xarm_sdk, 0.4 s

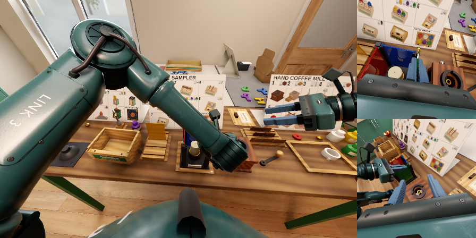R 430 -263 259, 40 74 -55, 88 -47 0, 55. L 443 -95 149, 82 0 -57, -1 -100 -1, 3. Base. Camera 114 6 501, 76 5 -65, 7 -100 0
right.set_servo_cartesian([430.1, -263.2, 259.3, 179.7, -56.9, 62.1])
right.set_gripper_position(421)
left.set_servo_cartesian([442.7, -95.0, 149.3, -179.3, -55.0, -1.1])
left.set_gripper_position(24)
base.move(0.0, 0.0, 0.0)

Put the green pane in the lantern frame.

right.set_servo_cartesian([430.1, -263.3, 259.8, 179.6, -56.9, 62.1])
left.set_servo_cartesian([441.7, -95.1, 133.1, -179.2, -54.9, -1.3])
left.set_gripper_position(1)
base.move(0.0, 0.1, 0.0)
